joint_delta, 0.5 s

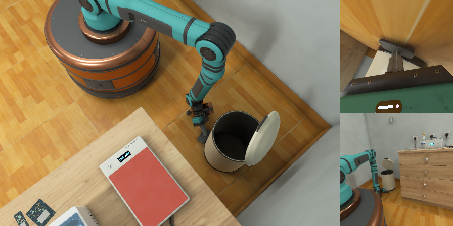R joints -18 79 110 -148 62 144, 758 122 30, 78 -23 -58, -16 82 -55, 0. Camera 973 -307 1491, -29 22 -93, 63 78 -1

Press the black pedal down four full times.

R502481514498489498501
